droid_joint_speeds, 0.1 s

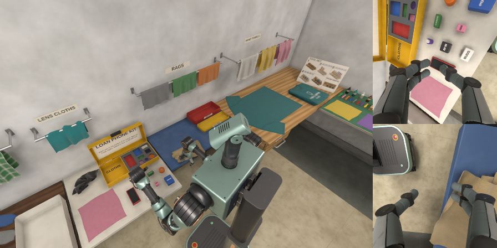R joints 11 -9 91 -6 -101 1, 478 -172 808, 0 5 -100, 100 0 0, 66, tips 0 -42 146, 12 41 147, -12 41 147. L joints 14 3 115 10 -103 7, 541 223 972, 42 -12 -90, -91 -6 -42, 18, tips 0 18 145, 12 -17 147, -12 -17 147. Torso joints 763. Base. Camera -149 460 2072, 51 -52 -69, -74 -68 -3

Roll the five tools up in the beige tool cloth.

[0.05, 0.08, 0.21, 0.07, -0.27, -0.01, 0.26, 0.000, 0.000, 0.000, 0.000, 0.000, 0.000, 0.000, 0.000, 0.000, 0.00, 0.00, 0.00, 0.00, 0.00, 0.00, 0.86, 0.000, 0.000, 0.000, 0.000, 0.000, 0.000, 0.000, 0.000, 0.000, 0.000, 0.000, 0.000, 0.00]
